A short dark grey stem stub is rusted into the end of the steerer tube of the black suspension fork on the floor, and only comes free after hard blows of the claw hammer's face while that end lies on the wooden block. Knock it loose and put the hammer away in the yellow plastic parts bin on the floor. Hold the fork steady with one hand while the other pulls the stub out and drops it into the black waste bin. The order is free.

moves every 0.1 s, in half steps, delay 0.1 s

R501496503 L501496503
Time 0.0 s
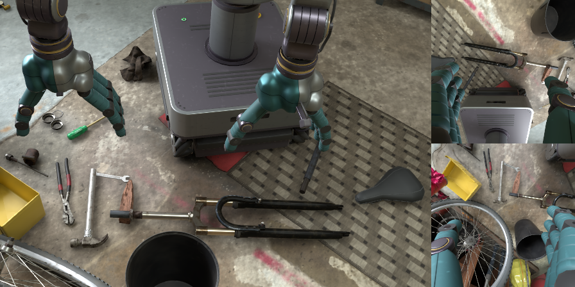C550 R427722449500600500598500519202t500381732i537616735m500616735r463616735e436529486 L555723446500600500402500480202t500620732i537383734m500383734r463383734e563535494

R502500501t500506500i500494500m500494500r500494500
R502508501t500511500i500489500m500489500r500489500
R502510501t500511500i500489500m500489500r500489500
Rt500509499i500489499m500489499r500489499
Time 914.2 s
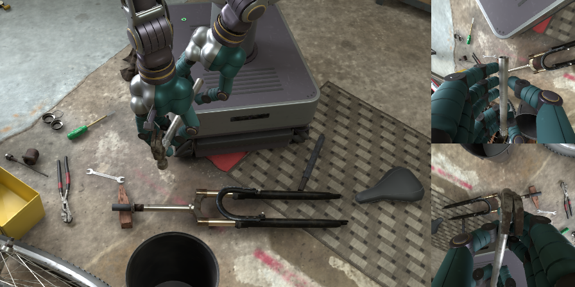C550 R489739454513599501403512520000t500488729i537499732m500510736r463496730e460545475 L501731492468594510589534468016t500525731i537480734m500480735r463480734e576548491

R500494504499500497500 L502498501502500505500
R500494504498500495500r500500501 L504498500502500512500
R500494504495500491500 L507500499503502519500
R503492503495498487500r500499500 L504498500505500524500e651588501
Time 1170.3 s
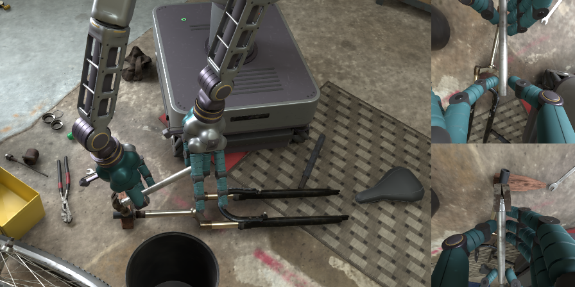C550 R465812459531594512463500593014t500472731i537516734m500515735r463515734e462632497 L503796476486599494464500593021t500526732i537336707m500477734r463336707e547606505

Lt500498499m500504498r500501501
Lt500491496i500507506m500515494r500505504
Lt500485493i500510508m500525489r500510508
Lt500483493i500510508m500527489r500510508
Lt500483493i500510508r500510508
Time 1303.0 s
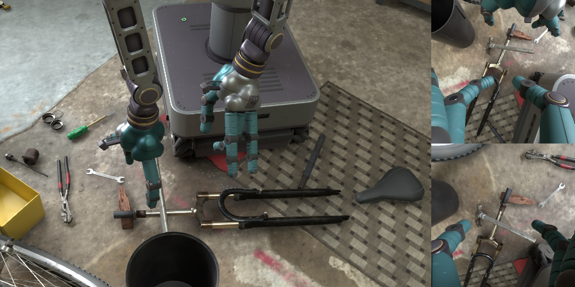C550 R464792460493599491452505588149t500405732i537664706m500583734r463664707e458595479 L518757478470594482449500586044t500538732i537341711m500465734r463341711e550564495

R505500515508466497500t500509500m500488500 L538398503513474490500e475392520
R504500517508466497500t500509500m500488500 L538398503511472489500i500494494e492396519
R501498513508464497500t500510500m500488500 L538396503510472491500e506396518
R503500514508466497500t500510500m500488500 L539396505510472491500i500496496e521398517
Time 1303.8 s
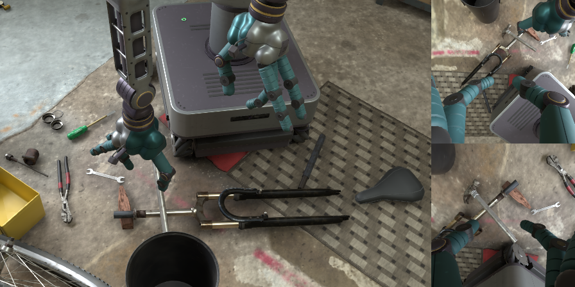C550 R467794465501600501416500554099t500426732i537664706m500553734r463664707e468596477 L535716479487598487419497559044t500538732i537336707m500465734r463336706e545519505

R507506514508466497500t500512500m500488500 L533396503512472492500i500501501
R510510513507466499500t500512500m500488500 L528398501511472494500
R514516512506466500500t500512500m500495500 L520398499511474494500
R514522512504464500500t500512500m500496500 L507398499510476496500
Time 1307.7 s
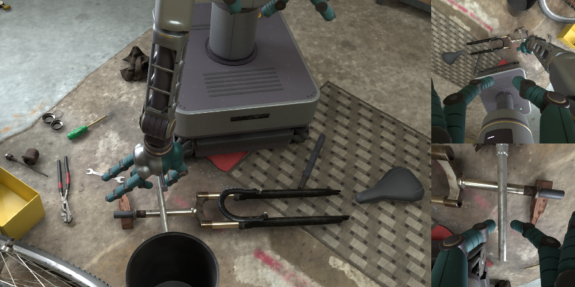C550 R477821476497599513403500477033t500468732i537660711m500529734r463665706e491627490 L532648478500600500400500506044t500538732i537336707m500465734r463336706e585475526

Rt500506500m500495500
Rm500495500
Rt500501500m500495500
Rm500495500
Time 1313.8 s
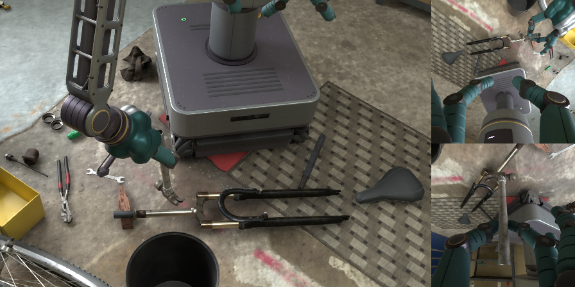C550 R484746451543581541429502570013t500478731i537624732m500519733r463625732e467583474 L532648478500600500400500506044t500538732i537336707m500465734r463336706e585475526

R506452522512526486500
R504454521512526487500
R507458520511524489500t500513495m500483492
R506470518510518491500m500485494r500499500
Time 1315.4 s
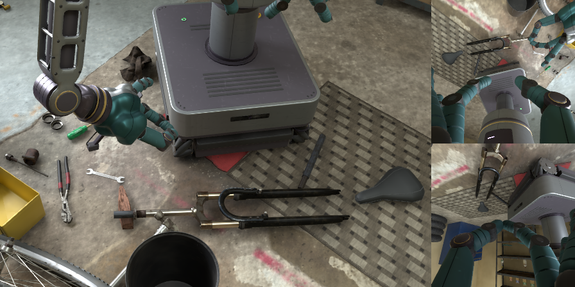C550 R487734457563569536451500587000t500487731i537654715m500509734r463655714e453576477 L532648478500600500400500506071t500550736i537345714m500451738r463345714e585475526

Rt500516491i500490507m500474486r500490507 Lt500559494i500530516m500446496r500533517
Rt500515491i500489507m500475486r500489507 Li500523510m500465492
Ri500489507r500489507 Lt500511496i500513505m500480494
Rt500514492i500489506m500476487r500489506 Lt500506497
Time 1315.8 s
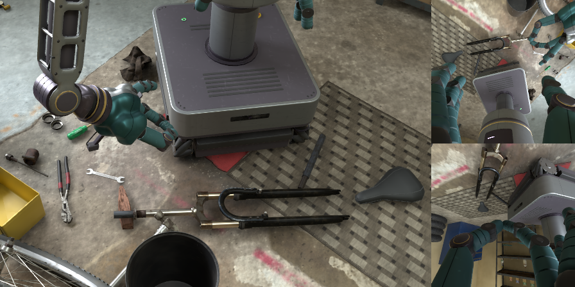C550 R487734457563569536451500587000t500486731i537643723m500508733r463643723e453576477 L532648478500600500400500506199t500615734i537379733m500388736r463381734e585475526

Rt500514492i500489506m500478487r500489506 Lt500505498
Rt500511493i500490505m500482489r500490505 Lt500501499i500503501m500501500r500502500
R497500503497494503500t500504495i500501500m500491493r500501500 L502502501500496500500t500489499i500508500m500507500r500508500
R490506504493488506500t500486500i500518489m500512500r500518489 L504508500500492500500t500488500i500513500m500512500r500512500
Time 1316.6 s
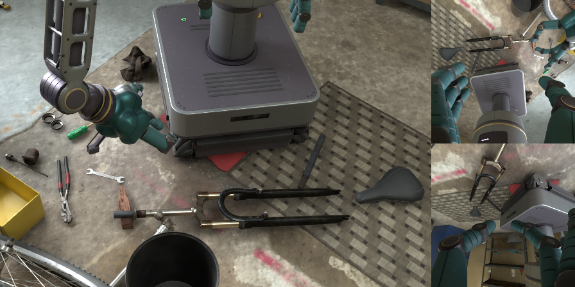C550 R482738458552577537438504578044t500464731i537655715m500536735r463659711e456573475 L533653477500600501400500496176t500604733i537399735m500400735r463399735e584477525

R475518514481468516500m500501500 L509530499497478501500t500495499i500511499m500511499r500510499e498524478
R478518512482470517500t500500501i500503497m500498499r500506495 L510530497500476500500t500493499i500512500m500511500r500511500
R478520512482470517500t500501500r500506494 L510532497500476500500t500492499i500512500m500511500r500511500
R475522514482470517500t500502500m500498500 L510534497498478499500t500491499i500513500m500512500r500512500
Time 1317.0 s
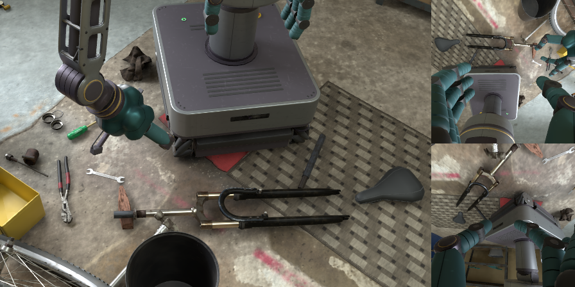C550 R477743461536586536422507562054t500458732i537663707m500540735r463659711e462567473 L534660477500600501402500479155t500597732i537414734m500414735r463413735e582481521

R475520514481470516500t500502500m500498500r500505495 L510532497497478501500t500491500i500512500m500512500r500512500
R475518514480470518500t500502500 L510530497497476501500t500491500i500512500m500512500r500512500
R477518514482468517500m500498500r500506494 L510530497498476499500t500490500i500513500m500512500r500512500e496526479
R477518514482468517500t500501500r500506494 L509530499498478499500t500489500i500512500m500512500r500512500
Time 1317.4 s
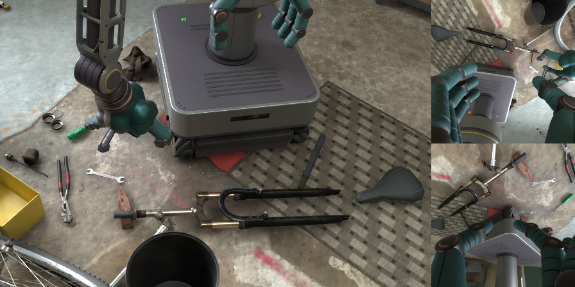C550 R471749463520594529410506543050t500460732i537664706m500538735r463659711e467562472 L536667476500600500407500463131t500587732i537429734m500428735r463427735e579485518

R479522513483468515500r500506494 L510532497498478499500t500489500i500512500m500512500r500512500
R484522513484468513500t500501501m500499500r500506494 L508532497497478501500t500488500i500512500m500512500r500512500
R489524511487466510500 L508532497499476502500t500489500i500512500m500512500r500512500
R494526510489466506500t500501500 L508534497499476502500t500489500i500512500m500512500r500512500e503532477
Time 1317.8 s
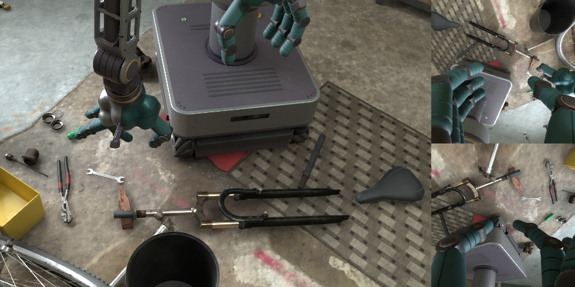C550 R466754465506598521402502520048t500461732i537664706m500536735r463658712e473561471 L538674475500600500414500448104t500575732i537443734m500442735r463441735e577489514

R496526509490464504500 L508534497499478502500t500488500i500512500m500512500r500512500e505534476
R499528508490464503500r500507494 L504536500499478502500t500488500i500511500m500512500r500512500
R500526506492464503500 L503534499498478504500t500488500i500505500m500505500r500505500
R498528510492464503500 L503536499500478506500t500488500i500504500m500505500r500505500
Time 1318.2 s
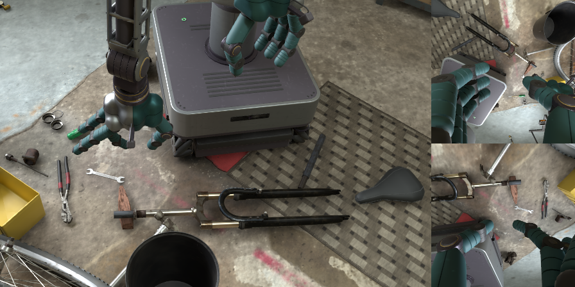C550 R465760466499599514400500494046t500461732i537664706m500536735r463660711e475564471 L538682474498600501424499435077t500562732i537457734m500456735r463455735e577495510

R499528508490464503500 L503538497500478506500t500488500m500502500r500503500e520540473
R499528508490464503500 L501540498500480506500t500488500e520542473
R499528508492464503500 L496540498499480508500t500499500i500501500m500502500e512542475
R499528508493464501500 L496542500500480511500t500495498i500504499m500504499r500504499e509540478
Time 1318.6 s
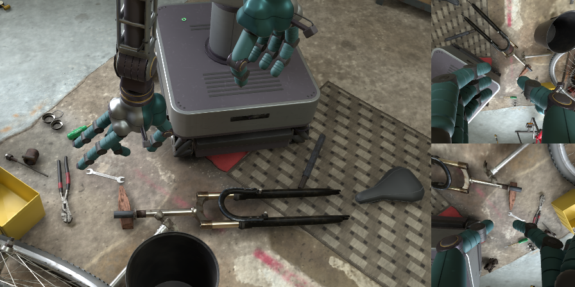C550 R464767467494600508406497467046t500461732i537664706m500536735r463665706e477569471 L538691473495600501435497424061t500549732i537459734m500459735r463459735e579502506

R499528508491464501500 L497542501500478511500t500496500i500500501m500501500r500501500e511542479
R497528507490464503500 L497544501500480511500t500496500i500501500m500501500r500502500e522546477
R498526510490464503500 L494544500499480513500t500492499i500502500m500502500r500503500e531550476
R499526508490464503500 L492544499499480513500t500498500i500499500m500498500r500499500e531552476
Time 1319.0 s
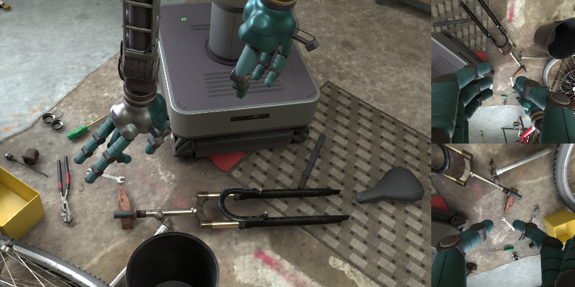C550 R463774468492600500418494443046t500461732i537664706m500536735r463665706e479575471 L537700473488599500448494415056t500545732i537460735m500461734r463461734e581510502

R496528509491464501500 L491546501501480513500m500498500e529554477
R497530507491464501500 L491546501501480513500t500501501e526554478
R498530506490464503500 L491546501498480514500e527556481
R500532504492464503500 L491546501498480514500
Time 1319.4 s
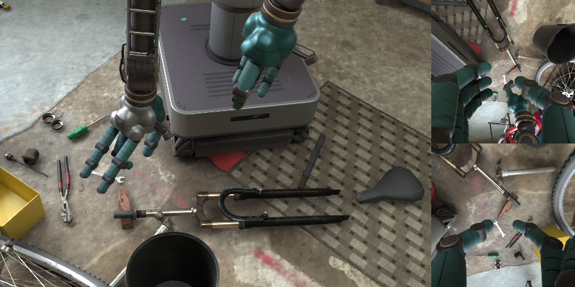C550 R462780469492599492436489424046t500461732i537664706m500536735r463665706e480582472 L535710472479598499462491408056t500543732i537460735m500459734r463460734e586520497

R499532502492464503500 L491546501498480514500
R496536498490466503500 L491546501498480514500
R497538497490466503500 L490548503501480513500
R498540495490464503500 L490548503501480513500
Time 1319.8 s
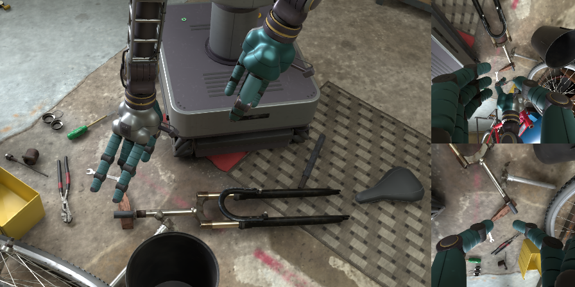C550 R462788469493599485458483411046t500461732i537664706m500536735r463665706e483591474 L532721472471595496476488404056t500544732i537460735m500459734r463460734e591531494

R500538494492464503500 L491548501499480513500
R499540493492464503500 L491546501498480514500
R499538493490464504500 L490546503498480514500
R500540496490464504500e522562524 L493546501501480513500
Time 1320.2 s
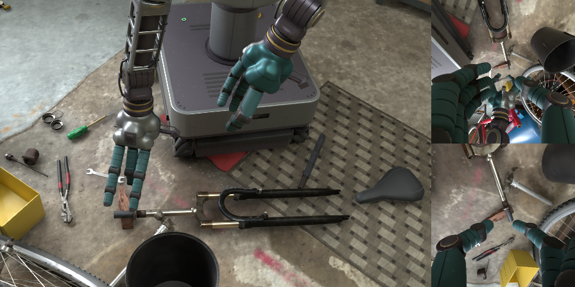C550 R462797467497598479484478404046t500461732i537664706m500536735r463665706e485601477 L530731472463593492491488401056t500544732i537460735m500459734r463460734e596543492

R500540494490464503500e522562526 L491544501499480513500
R499542491490466503500e514564529 L491542501499482513500
R497550490492474503500 L492538503500484511500
R497558486494482504500 L495532502501486509500
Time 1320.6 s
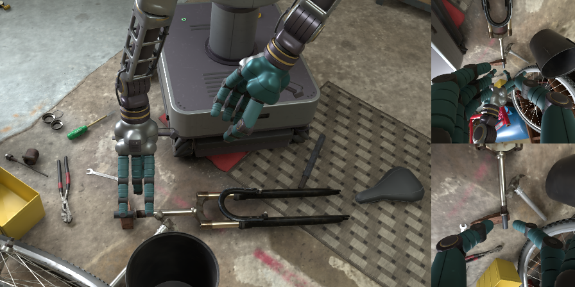C550 R462806465502596473509473404046t500461732i537664706m500536735r463665706e487613482 L527740471457589487506488401056t500544732i537460735m500459734r463459734e602556491

R501562481 L495526502499488508500
R501558483497498501500 L495524502499490508500
R500546485 L495520502500490506500
R500532489 L497516501500492504500
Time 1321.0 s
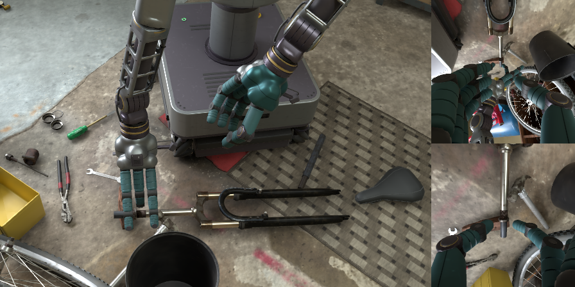C550 R462819461503596472515472405046t500461732i537664706m500536735r463665706e484626489 L526746471453587484515489402056t500544732i537460735m500459734r463459734e607566492

R500516494
L502500501
R498496499
hold
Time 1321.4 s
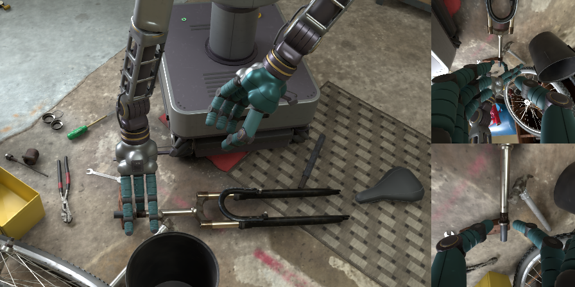C550 R462823460503596471515471405046t500461732i537664706m500536735r463665706e482631493 L525748471452586483517490402056t500544732i537460735m500459734r463459734e608570493

hold
R504518491m500499500
R509538484499502502500t500503499i500498502m500494498r500498501
R509550482t500502500i500500501m500497500r500499500
R509544482t500503500i500499501m500496499r500499500e453556552
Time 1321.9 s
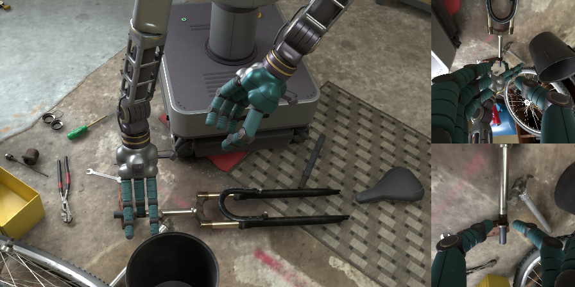C550 R463827459502596472515472405045t500462732i537664707m500535734r463664707e480635496 L526748472452586483517490402056t500544732i537460735m500459734r463459734e608570493

R507534488496502500500t500500501i500500499m500500501r500502499e429546553
R501522492t500501500i500499500m500497500r500501500e426536548
R499510493t500505499i500499500m500492498r500494505e436528541 L500496500
R496502494t500501500i500504497m500501500r500499500
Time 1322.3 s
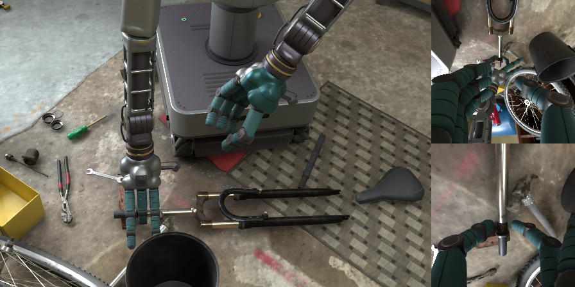C550 R464836456501596471514472405040t500463732i537658712m500532734r463665706e470644505 L525748471452586483517490402056t500544732i537460735m500459734r463459734e608569493

R497496497499500497500i500508493r500501499
hold
hold
Ri500506495
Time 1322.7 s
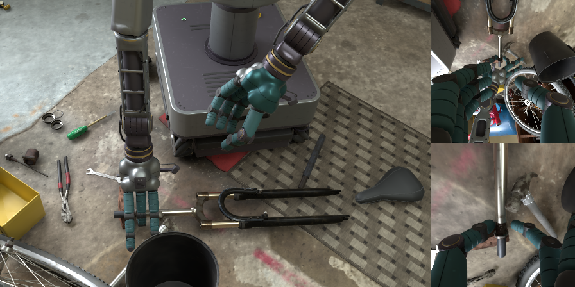C550 R463837455501596471514471405038t500465732i537659711m500532734r463664706e465645508 L525748471452586483517490402056t500544732i537460735m500459734r463459734e608570493

hold
Ri500504497
R502494501
hold
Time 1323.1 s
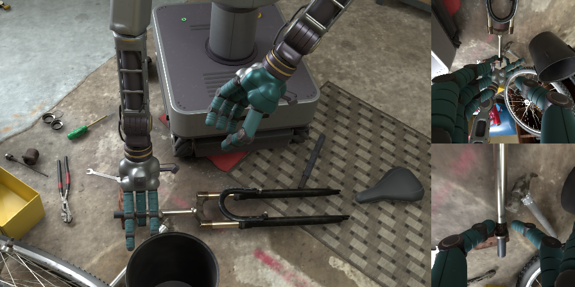C550 R463837455502596471513471405039t500465732i537665706m500532734r463664706e464645508 L525748471452586483517490402056t500544732i537460735m500459734r463459734e608570493

Ri500503497
R502496501
hold
Ri500503497
Rt500505500m500496500
hold
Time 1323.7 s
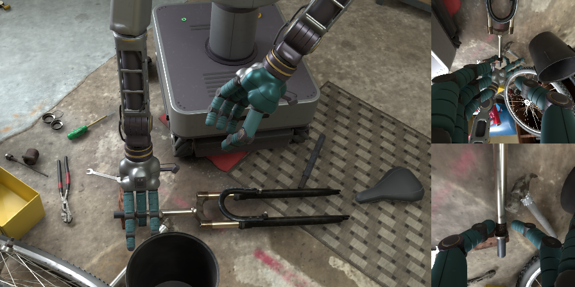C550 R464837455502596471513471405039t500465732i537661709m500532734r463664707e464645508 L525748471452586483517490402056t500544732i537460735m500459734r463459734e608570493

Rm500496500
Rt500505500m500496500
Rt500499500m500496500
Rt500499500m500496500
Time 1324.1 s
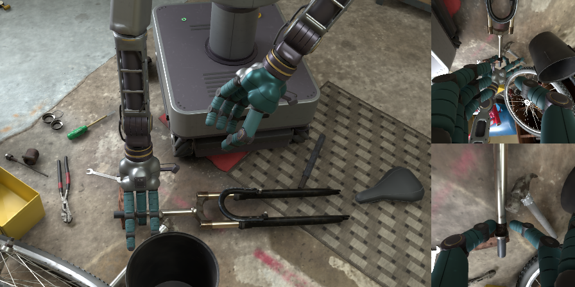C550 R464837455502596471513471405030t500470732i537660710m500527734r463664707e464645508 L525748471452586483517490402056t500544732i537460735m500459734r463459734e608570493

Rm500496500
Rm500496501
Rm500496501
Rm500495500
Rm500494500
Rm500494500
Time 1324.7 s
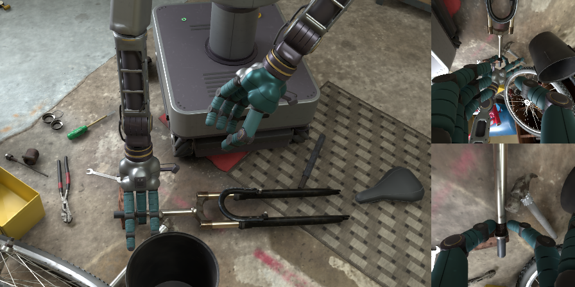C550 R464837455502596471514471405025t500468732i537660710m500521735r463664707e464645508 L525748471452586483517490402056t500544732i537460735m500459734r463459734e608570493

Rt500501499m500498499
Rt500509497i500501499m500489494r500495504
Rt500516495i500497503m500479490r500490508
Rt500520493i500492507m500472487r500490508
Ri500489508r500490508
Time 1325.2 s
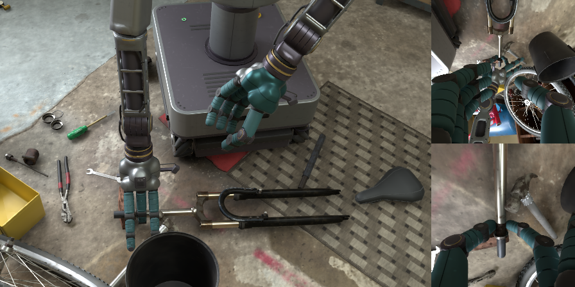C550 R464837455502596471514471405020t500470731i537658712m500517734r463660710e464645508 L525748471452586483517490402056t500544732i537460735m500459734r463459734e608570493

Ri500489508m500472487r500490507
Ri500492505r500490507
Ri500499501r500489507
Rr500489507
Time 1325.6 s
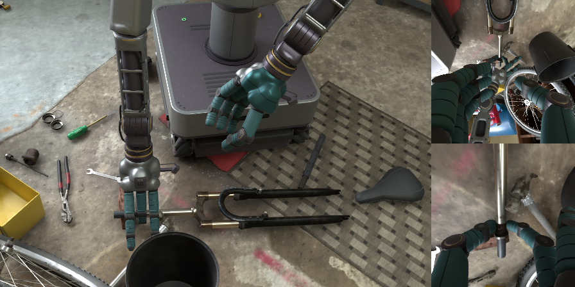C550 R464837455502596471513471405018t500471731i537640725m500517734r463647719e464645508 L525748471452586483517490402056t500544732i537460735m500459734r463459734e608570493

Ri500504497r500489506
Rr500489506
R499492502r500489506
Rr500490505
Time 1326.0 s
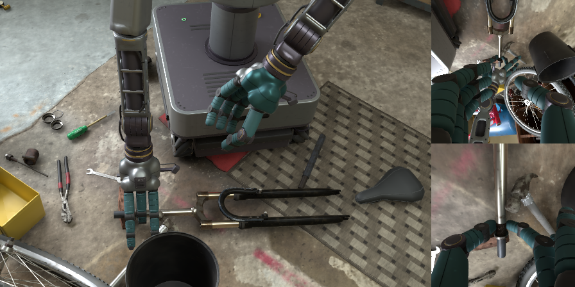C550 R464837455502596471513471405018t500471731i537638727m500517734r463634727e464645508 L525748471452586483517490402056t500544732i537460735m500459734r463459734e608570493

hold
hold
R499492502
R498490504
R499490508
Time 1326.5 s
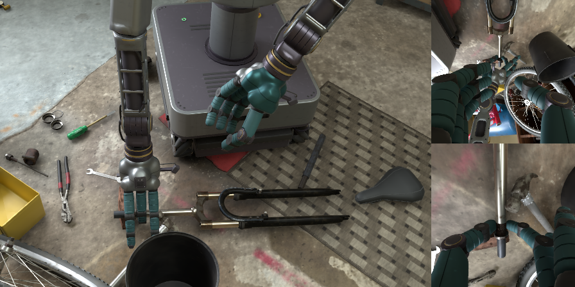C550 R464837455502596471513471405019t500471731i537635728m500517734r463625732e464645508 L525748471452586483517490402056t500544732i537460735m500459734r463459734e608570493

R498490510500502500500
R497490512
R498490510500502500500
R499490513500502500500
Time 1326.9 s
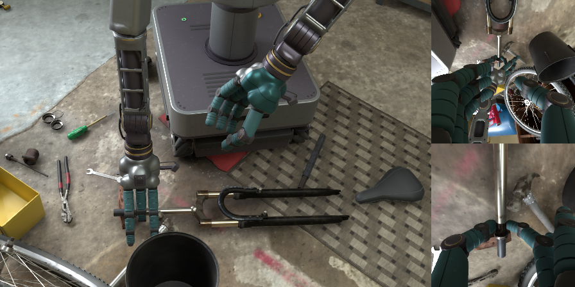C550 R463837457502596471512471405019t500470731i537635728m500517734r463625732e464645507 L525748471452586483517490402056t500544732i537460735m500459734r463459734e608570493

R498490514
R498490516500502500500
R498490516500504500500
R499490519
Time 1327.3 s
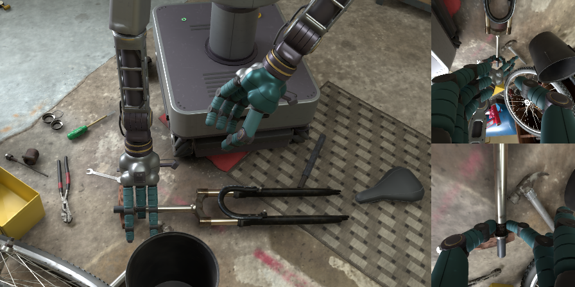C550 R463837460501596471511471405019t500470731i537635728m500517734r463625732e464644507 L525748471452586483517490402056t500544732i537460735m500459734r463459734e608570493

R499490517
R498492514502502501500
R498492510
hold
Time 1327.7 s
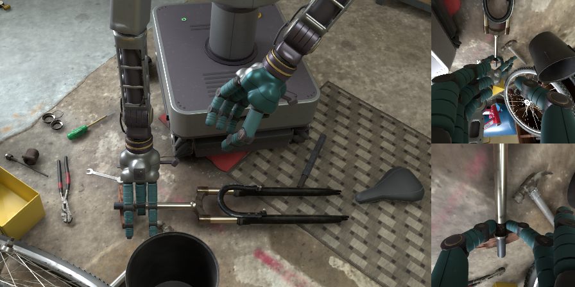C550 R463837463501596471509471405018t500470731i537635728m500517734r463625732e464643506 L525748471452586483517490402056t500544732i537460735m500459734r463459734e608570493

R500490504
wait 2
R499492502
R499494502
R499496502
hold
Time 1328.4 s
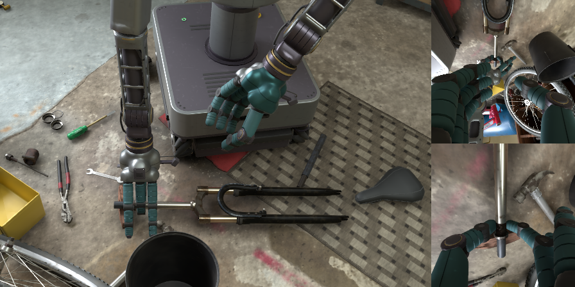C550 R463837464501596471509471405018t500470731i537635729m500517734r463625732e464644506 L525748471452586483517490402056t500544732i537460735m500459734r463459734e608570493

R501496503
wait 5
R501498503
hold
hold
Rt500513495i500505497m500479491
Rt500505499i500502499m500493498
Rt500499500i500501500m500501500
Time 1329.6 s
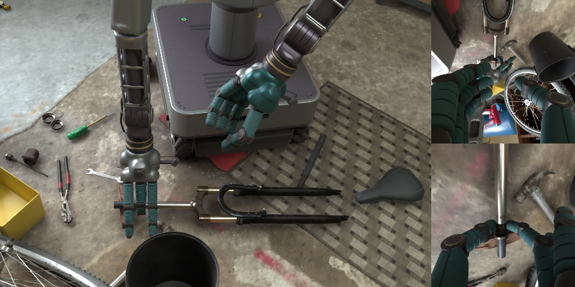C550 R463837464500596471509471405018t500471731i537635729m500517734r463625732e464644507 L525748471452586483517490402056t500544732i537460735m500459734r463459734e608570493

Rt500498500m500501500
Rt500498500m500501500
Rt500497500i500498501m500501499
Rt500496500i500503498m500504499r500507497
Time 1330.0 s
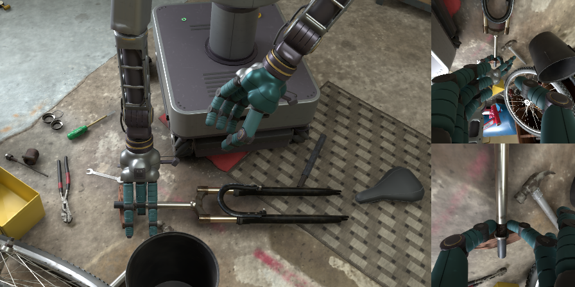C550 R463837464501596471509471405023t500469731i537636728m500521735r463625732e464644507 L525748471452586483517490402056t500544732i537460735m500459734r463459734e608570493

Rt500497500i500505497m500505499
Rt500500499m500504500
Rt500502500i500513491m500505500r500516491
Rt500503501i500517488m500504501r500522487
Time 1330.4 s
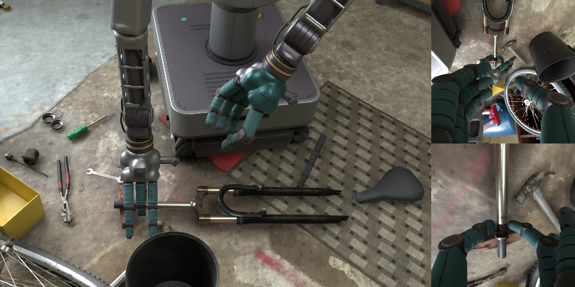C550 R463837464501596471509471405030t500467731i537640726m500525734r463631729e464644507 L525748471452586483517490402056t500544732i537460735m500459734r463459734e608570493

R500498500504500500500t500502501i500515489r500521486
R499502502510500497500t500500501i500516487m500498501r500521484
Rt500505500i500510491m500495500
hold
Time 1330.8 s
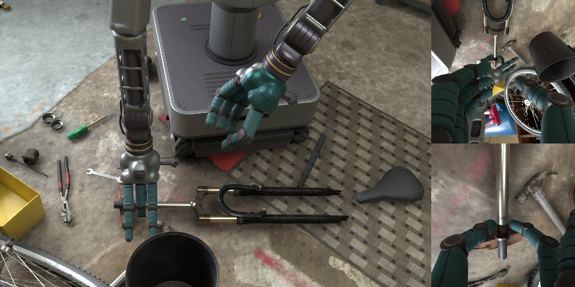C550 R463838464501597475509475404031t500468732i537658712m500527735r463658712e463645508 L525748471452586483517490402056t500544732i537460735m500459734r463459734e608570493

Rt500505500m500494500r500503497
R500494500500500500500t500505500m500495500
Rt500505500m500495500
Rt500503499m500495498
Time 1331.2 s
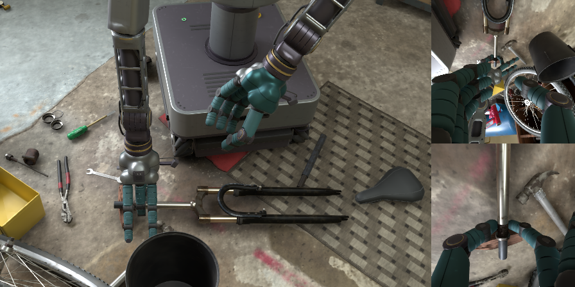C550 R463838464502597476509476403020t500473732i537660710m500522735r463664707e463645508 L525748471452586483517490402056t500544732i537460735m500459734r463459734e608570493

Rt500509496i500499500m500484493r500493506
R500496500t500516493i500495504m500474488r500490508
Rt500518492i500491507m500472487r500490508
Rt500518493i500492506m500472488r500490508
Ri500494504r500490507
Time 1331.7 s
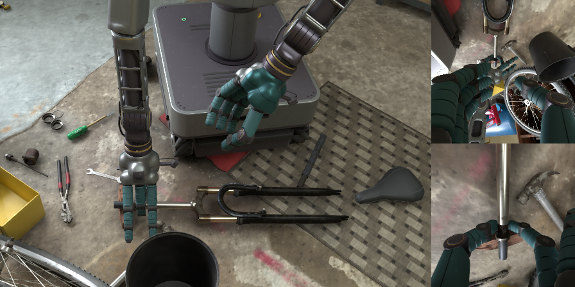C550 R463839464502597476509476403016t500475731i537651718m500520734r463655714e463645508 L525748471452586483517490402056t500544732i537460735m500459734r463459734e608570493

Ri500497502r500489507
Rr500489507
Ri500502498r500489507
Rr500489506
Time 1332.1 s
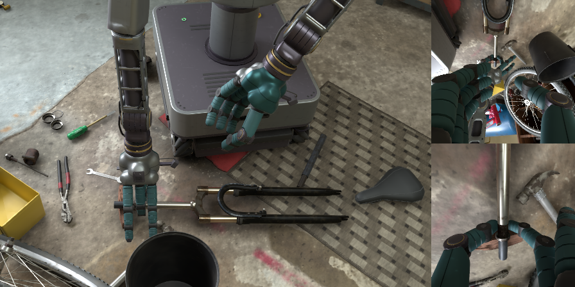C550 R463839464502597476509476403015t500476731i537640726m500519734r463643722e463645508 L525748471452586483517490402056t500544732i537460735m500459734r463459734e608570493

Ri500503498r500489506
Rr500489505
R500490500r500491504
hold
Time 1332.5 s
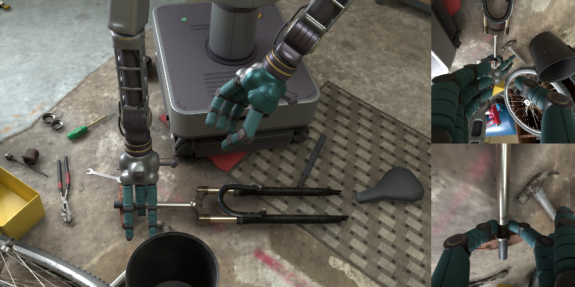C550 R463839464502597476509476403015t500476731i537637728m500519734r463630729e463645508 L525748471452586483517490402056t500544732i537460735m500459734r463459734e608570493

hold
R500488500
R500484500
R500478500500500500500
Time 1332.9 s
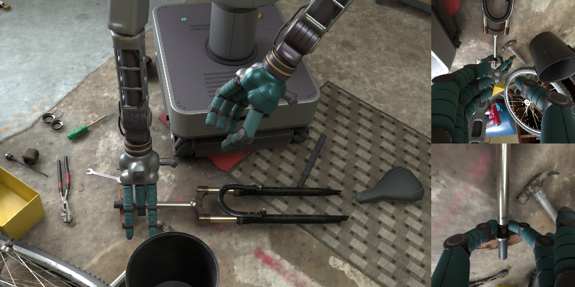C550 R463838464502597476509476403016t500475731i537638727m500519734r463625732e463645508 L525748471452586483517490402056t500544732i537460735m500459734r463459734e608570493

R500470500
R503454499500498500500
R503440497502498501500
R507426494502496501500
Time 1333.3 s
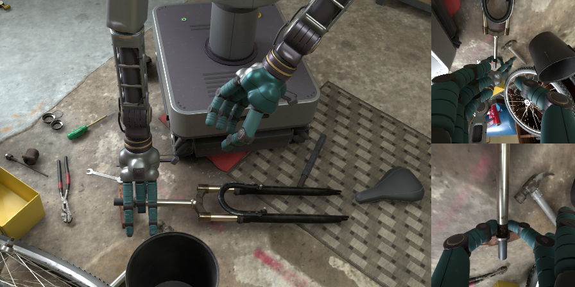C550 R463833464502597475509475404016t500475732i537638727m500519734r463624732e462640504 L525748471452586483517490402056t500544732i537460735m500459734r463459734e608570493

R508412497504496500500
R510408496
R510412496504498500500
R513420495504496500500
